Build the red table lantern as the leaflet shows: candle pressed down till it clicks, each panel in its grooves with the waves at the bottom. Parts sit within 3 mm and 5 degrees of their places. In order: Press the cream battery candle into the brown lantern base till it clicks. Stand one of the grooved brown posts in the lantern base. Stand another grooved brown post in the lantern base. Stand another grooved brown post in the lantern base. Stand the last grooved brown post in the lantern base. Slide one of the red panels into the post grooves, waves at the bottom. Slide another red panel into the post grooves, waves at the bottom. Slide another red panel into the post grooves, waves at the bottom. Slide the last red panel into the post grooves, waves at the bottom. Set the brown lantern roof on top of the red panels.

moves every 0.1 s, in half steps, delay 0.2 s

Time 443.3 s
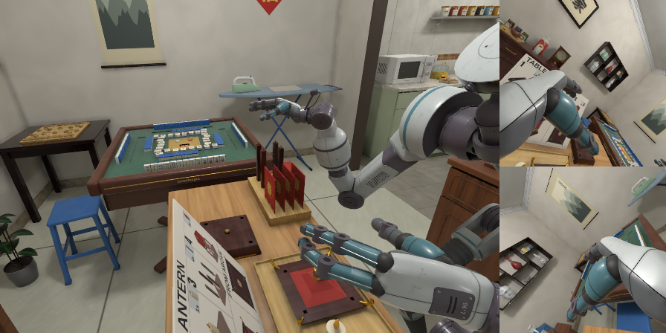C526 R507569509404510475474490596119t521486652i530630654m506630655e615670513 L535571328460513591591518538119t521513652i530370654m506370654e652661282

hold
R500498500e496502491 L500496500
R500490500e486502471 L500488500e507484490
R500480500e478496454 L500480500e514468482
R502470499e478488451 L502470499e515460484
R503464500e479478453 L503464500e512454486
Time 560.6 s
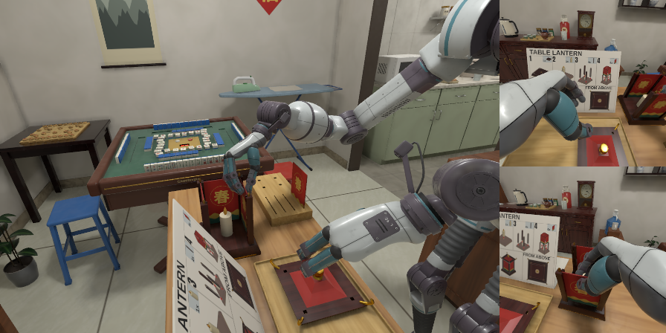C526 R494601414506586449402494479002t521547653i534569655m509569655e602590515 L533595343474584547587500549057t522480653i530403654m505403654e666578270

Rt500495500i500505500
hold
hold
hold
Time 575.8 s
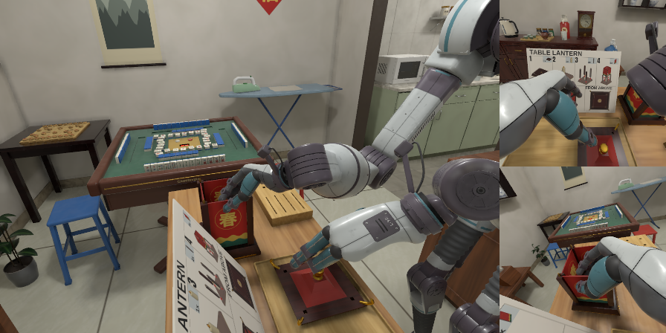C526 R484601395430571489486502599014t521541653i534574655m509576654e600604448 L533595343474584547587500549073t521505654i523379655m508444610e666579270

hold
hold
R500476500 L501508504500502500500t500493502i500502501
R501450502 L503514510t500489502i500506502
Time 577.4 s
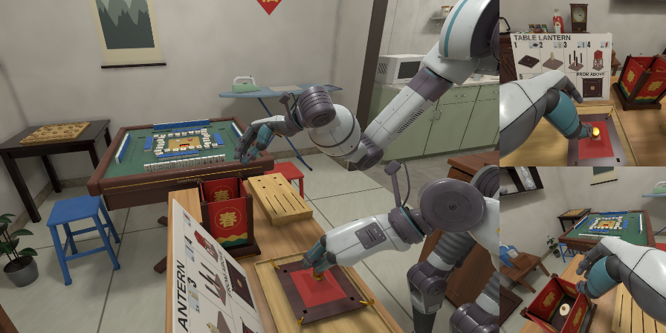C526 R495584431443576470454501589014t521541653i534575655m509576654e608606489 L537610354477586546590500544034t522479653i522403655m508446593e667586276

R529490601504474495500e554470617 L506524515t500501500i500502500m501500500
R529490601504474495500e558464614 L505518514t500500501i500501500m500500501
R529490601504474495500e561458611 L504514512499502498500t500490499i501510499m500500499
R529488601504474495500 L503512508t500501500i500498500m500500501
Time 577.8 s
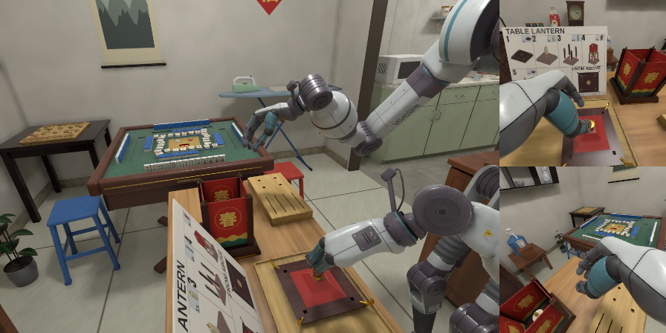C526 R502581453453579462437500578014t521541653i534575655m509576654e619601515 L538616358478586546590500543018t522470652i523415653m509446591e668588278

R529490601505474496500 L501510504m500500501
R525490596505476496500 L501506504i499492501
R522492579505480496500 L501502502
R516492558503484498500
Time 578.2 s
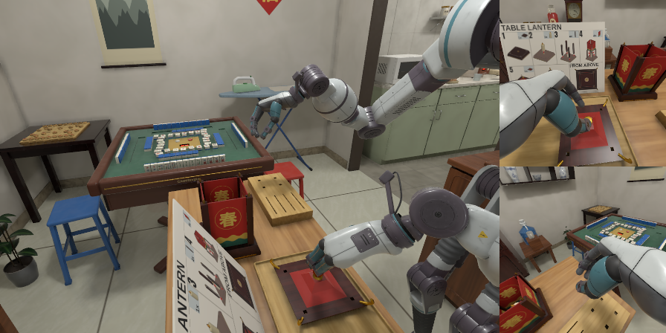C526 R508579474464582456423500564014t521541653i534575655m509576654e633591538 L539618360479587545591500542020t522471653i523414654m509446593e668589280

R508496534
R502500513500498500500
hold
R500500500
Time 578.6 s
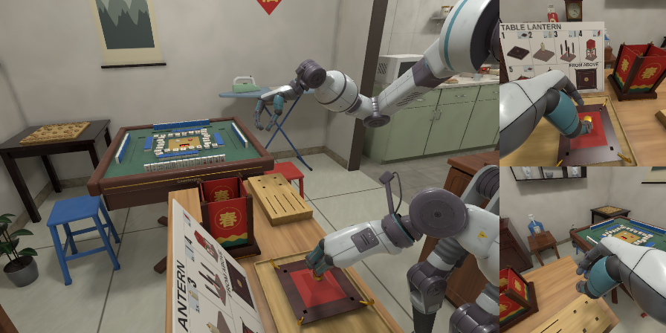C526 R512577487470584454416500554014t521541653i534575655m509576654e642584548 L539619360479587545591500542025t522473653i522411654m509446593e668590280

hold
hold
L502508503
L505520506
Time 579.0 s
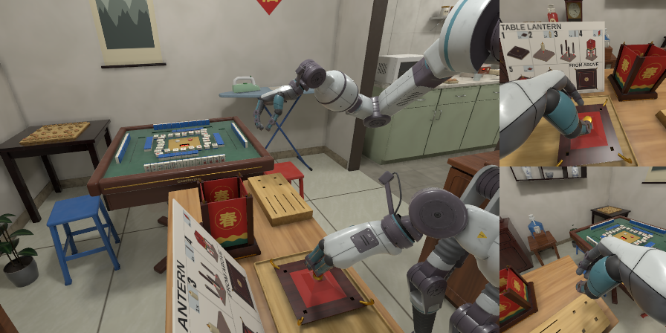C526 R512578488470584454416500554014t521541653i534575655m509576654e643584548 L539619360479587545591500542025t522473653i522411654m509446593e668590280

L503532508
L498536507e506508508
L496536505e503508508
L498532504t500498500i500501500e504508509
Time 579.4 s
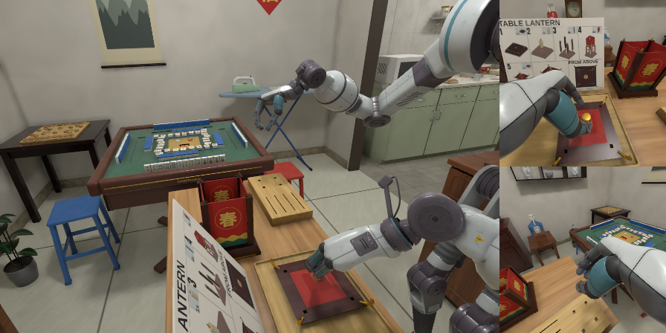C526 R512578488470584454416500554014t521541653i534575655m509576654e642584548 L540623361479587545591499542025t522474653i522411654m509446593e669591281

L501526504t500495500i500504500
L498512501
Li500504500
Lt499497500i500504500
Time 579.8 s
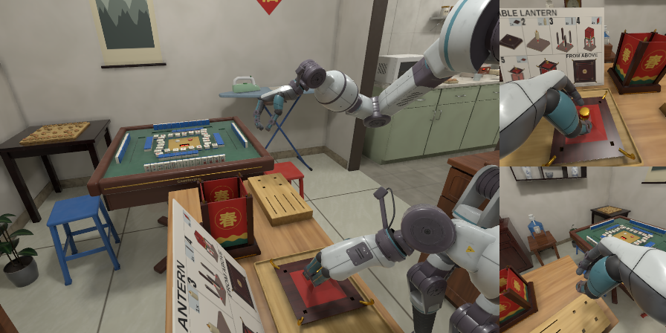C526 R512577488470584454416500554014t521541653i534575655m509576654e642584548 L539629362479587545591500542022t522472653i522412655m509446593e670593283

L498500501i500504500
Lt500497500i501504500
Lt500497500i500504500
Lt500497500i500504500
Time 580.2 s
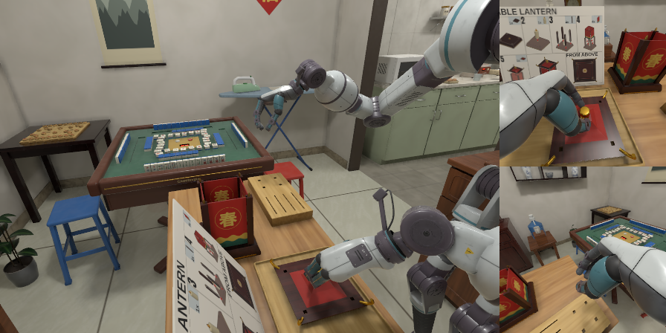C526 R512578488470584454416500554014t521541653i534575655m509576654e643584548 L539630362479587545591500542016t521467653i523417655m509446593e670593283

Lt500497500i500504500
Lt500497500i500499500
Lt500501500i500501500
Lt501495499i501507498m500500498
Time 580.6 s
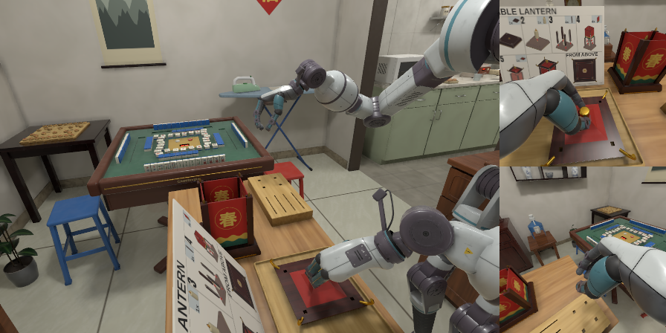C526 R512578488470584454416500554014t521541653i534575655m509576654e643584548 L539630362479587545591500542010t521464653i523421655m509446593e670593283

L500498500t501489497i502514496m500501496
L500490500t502483496i503518495
L501478502m500500496
L500458500t502483495m500500496
L497440502m500500496
L487418510m500500496e464482492
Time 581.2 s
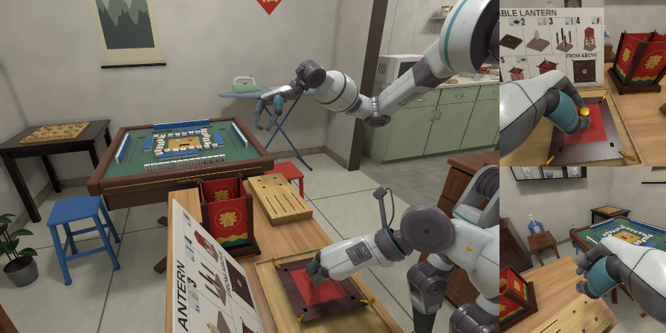C526 R512578488470584454416500554014t521541653i534575655m509576654e643584548 L539628363479587545591500542008t521463653i524423655m509446589e669593283

L478406517m500500496e446482498
L468400524e432482506
L466402528m500500496e426482511
R500500500 L464398529500502500500e421478515
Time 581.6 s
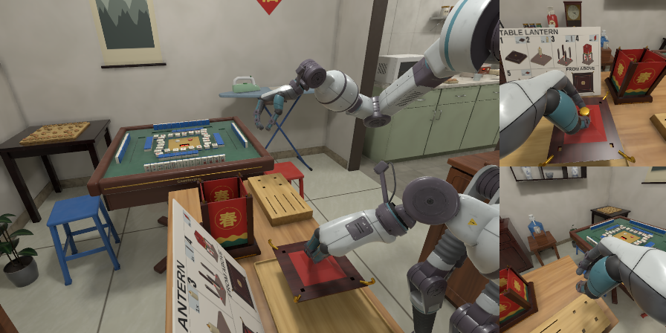C526 R513577488470584454416500554014t521541653i534575655m509576654e643584548 L537612364479587545590500543007t521462653i524423655m509446584e662590282

L462400529e419476519
L457404533m500498498e413474528
L449414539e411472535
L436440551
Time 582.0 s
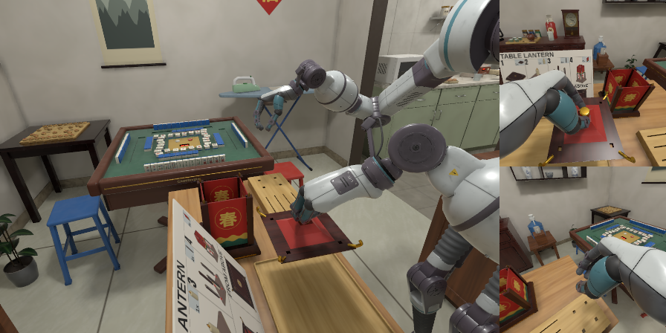C526 R512578488470584454416500554014t521541653i534575655m509576654e642584548 L528591371479587546591500542007t521462653i524423655m509446580e645585285

L426464558
L433486551
L449492539
L473498520
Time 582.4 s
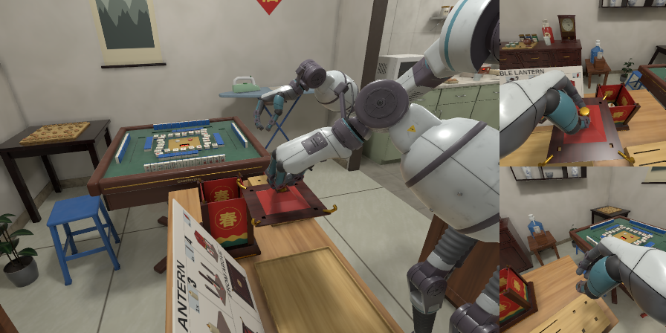C526 R512578488470584454416500554014t521541653i534575655m509576654e642584548 L515577381480587545591499542008t521462653i524423655m509444578e626581296

L490498507500500503500
hold
hold
Lt504484496
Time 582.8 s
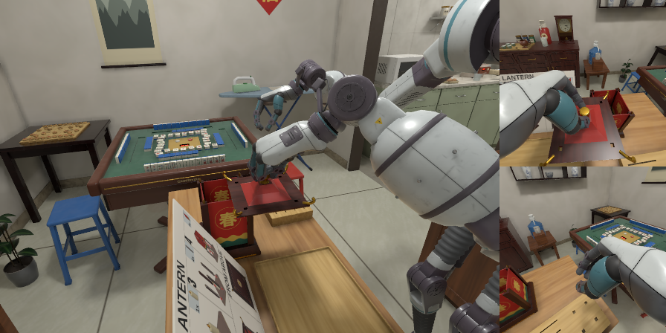C526 R512578488470584454416500554014t521541653i534575655m509576654e642584548 L507577387480587545591500541008t521462653i524423655m509444578e620580302

hold
hold
hold
L488498521
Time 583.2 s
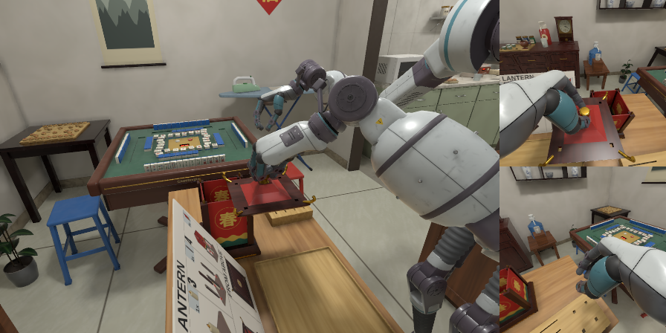C526 R512578488470584454416500554014t521541653i534575655m509576654e643584548 L507577387479587545591500542008t521463653i524423655m509444578e620580302

L474498545e466494535
L456498561500498500500e453488551
L444498565500496500500e449486561
L433498561500496500500e447482565
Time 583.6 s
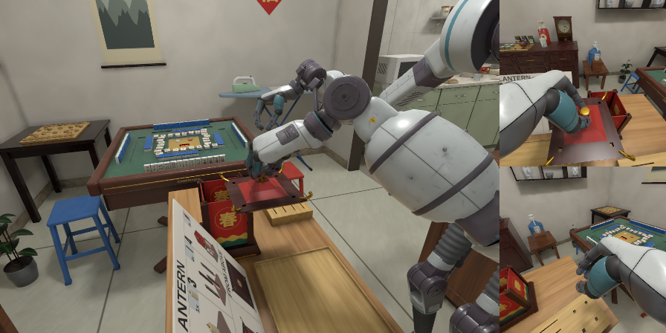C526 R513578487470584454416500554014t521541653i534575655m509576654e643584548 L505577391479587545591500541008t522463653i524423655m509444578e616580306

L427496550501496502500e449478561
L426496535
L434496522501498502500
L456502511
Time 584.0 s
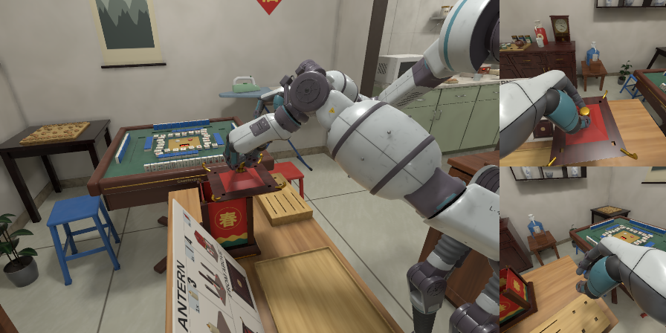C526 R512578488470584454416500554014t521541653i534575655m509576654e642584548 L490577404479587545590499544008t522462653i524423655m509444578e605575320

L478506504
L493506500500498503500
L497500500
L498502501
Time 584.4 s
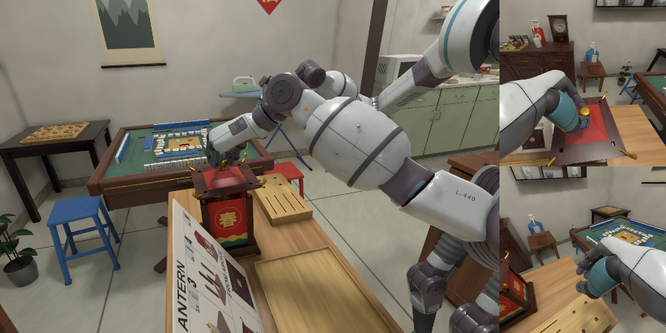C526 R512578488470584454416500554014t521541653i534575655m509576654e642584548 L480578408479587545590499544008t522462653i524423655m509444578e600572326

hold
L500502500
hold
L502500499
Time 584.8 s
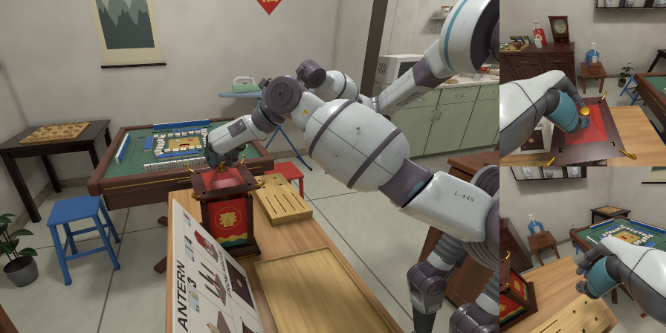C526 R512578488470584454416500554014t521541653i534575655m509576654e643584548 L479579408477587545589500545008t522462653i524423655m509444578e600573327

hold
hold
hold
L500500500500506500500
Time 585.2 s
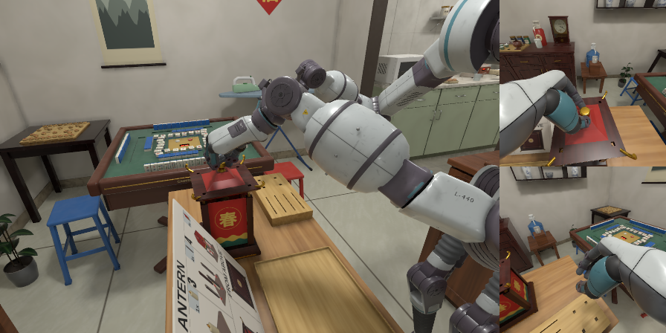C526 R512578488470584454416500554014t521541653i534575655m509576654e643584548 L479579408477586545589500545008t522462653i524423655m509444578e600573327

L499504498500510500500
L499504498
L500504500502502499500
L502506499
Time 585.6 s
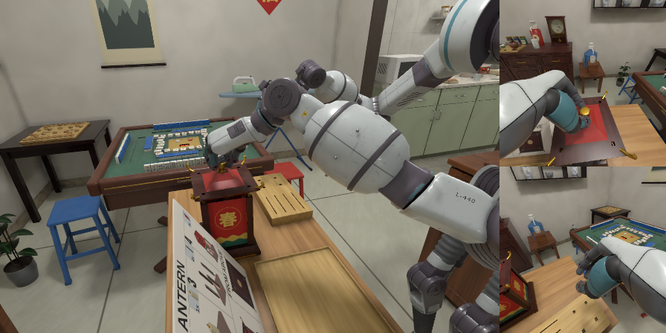C526 R512578488470584454416500554014t521541653i534575655m509576654e643584548 L479580408479587545591500542008t522462653i524423655m509444578e600573326

L502508499
L502508499
L500508500
L500508500
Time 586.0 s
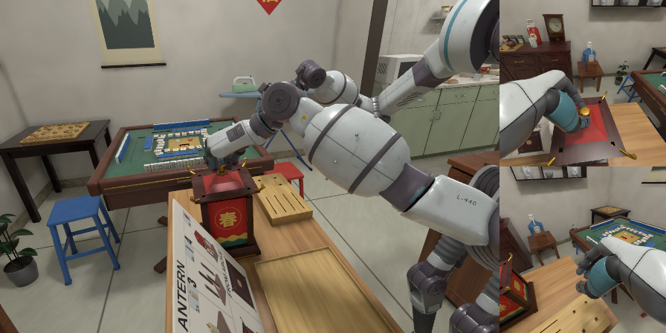C526 R512578488470584454416500554014t521541653i534575655m509576654e643584548 L479581408480586546591499541008t522462653i524423655m509444578e601573326

L500508500
hold
L502500499
hold
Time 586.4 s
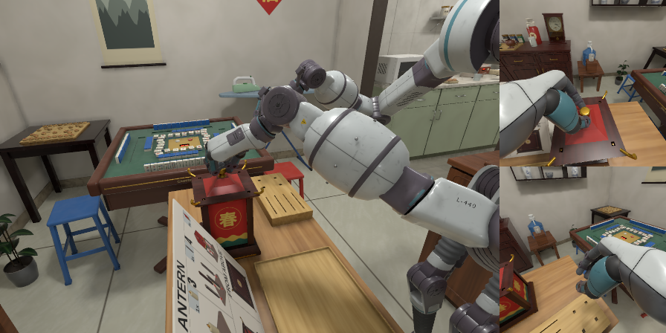C526 R512578488470584454416500554014t521541653i534575655m509576654e643584548 L479584408480586546591499541009t522463653i524423655m509444578e601574326

L500500500
hold
hold
L500502500t501487496i501512496
Lt500496499i500504499
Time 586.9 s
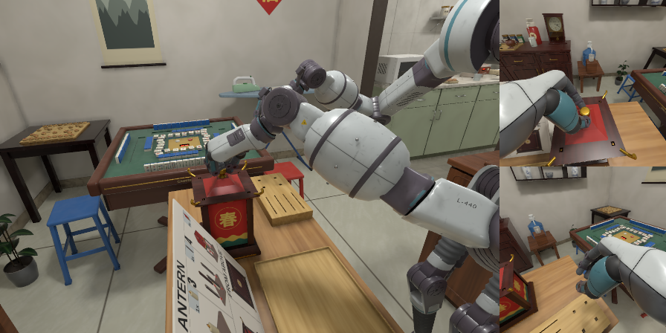C526 R512578488470584454416500554014t521541653i534575655m509576654e643584548 L479584408480586546591500541009t522463653i524423655m509444578e601575326

Lt500501500i500499500
hold
Lt500501500i500499500
hold
Lt500503500i500497500
Lt500507500i499493500m500501504
Lt500510500i499489500m500502508
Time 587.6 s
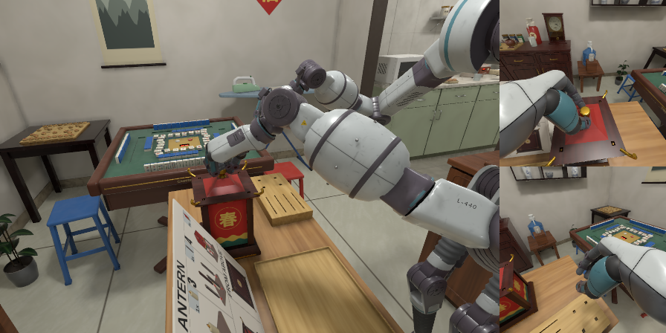C526 R512578488470584454416500554014t521541653i534575655m509576654e643584548 L479584408480586546591499541012t522465653i523421655m509444578e602575326

Lt500510500i499489500m500502509
Lt500510500i499490500m500501509
Lt500510500i499490500m500500506
Lt500511500i499490500m500499504
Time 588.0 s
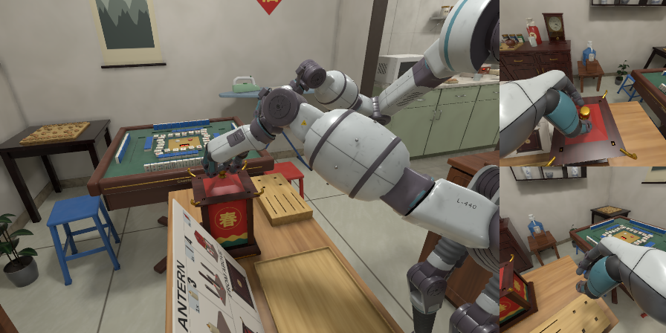C526 R512578488470584454416500554014t521541653i534575655m509576654e643584548 L479584408480586546591499541026t522474653i522410655m509446586e602575326

Lt500507500
hold
Lm500500501
hold
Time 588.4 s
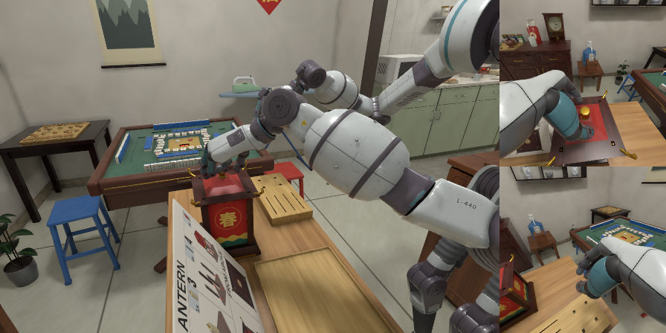C526 R512578488470584454416500554014t521541653i534575655m509576654e643584548 L479584408480586546591499541044t522486653i521398655m509446592e602575326

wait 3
L500496500
L502476496e493486490
L502452493
L504438489
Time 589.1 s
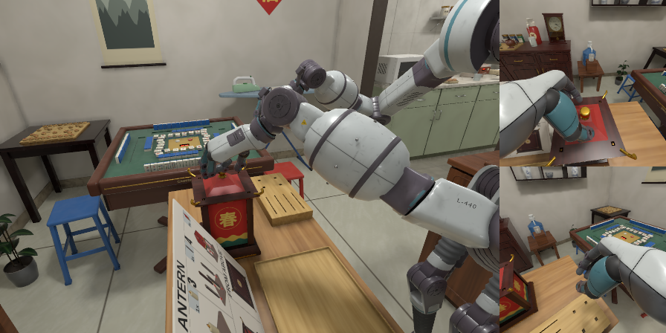C526 R512578488470584454416500554014t521541653i534575655m509576654e643584548 L479583408480586546591499541045t522487653i521397655m509446593e601575326

L509436486
L510424477
L511418472e485462474
L511428474
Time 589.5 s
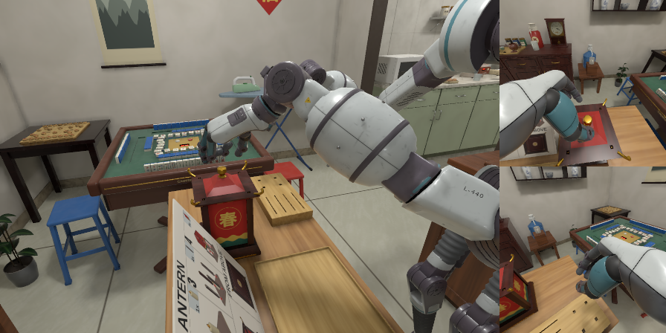C526 R512578488470584454416500554014t521541653i534575655m509576654e643584548 L481569405480586546591500541045t522487653i521397655m509446593e599570324

L510446480
L504472489
L500490497
hold
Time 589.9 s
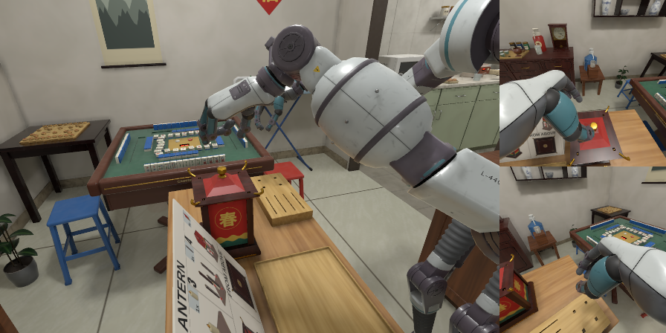C526 R513578488470584454416500554014t521541653i534575655m509576654e643584548 L483555400480586546591500541045t522487653i521397655m509446593e596563319

hold
hold
hold
hold
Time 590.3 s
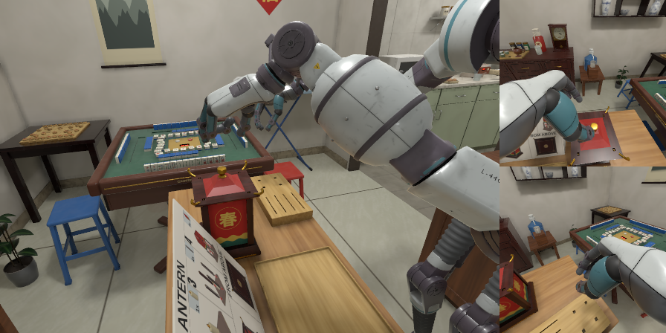C526 R512578488470584454416500554014t521541653i534575655m509576654e643584548 L483555400480586546591499541045t522487653i521397655m509446593e596563319

hold
hold
hold
hold
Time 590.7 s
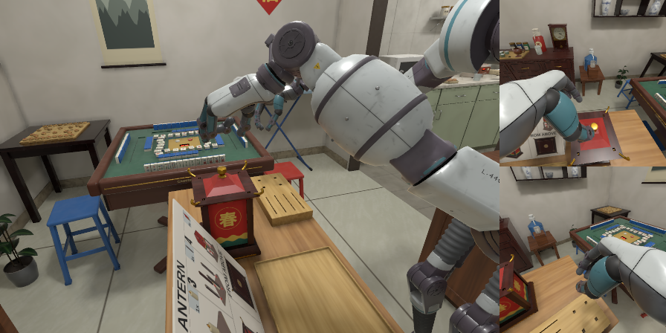C526 R512578488470584454416500554014t521541653i534575655m509576654e643584548 L483555400480586546591499541045t522487653i521397655m509446593e596563319

hold
hold
hold
hold
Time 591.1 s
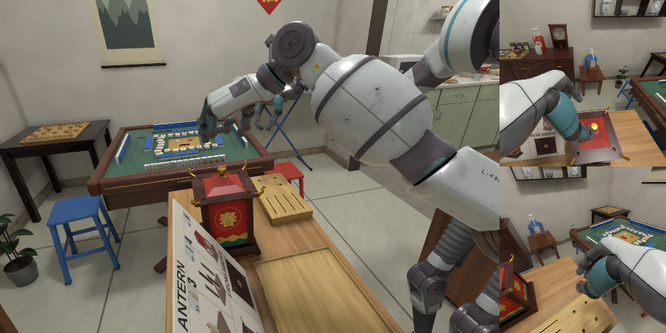C526 R512578488470584454416500554014t521541653i534575655m509576654e643584548 L483555400480586546591499541045t522487653i521397655m509446593e596563319

done
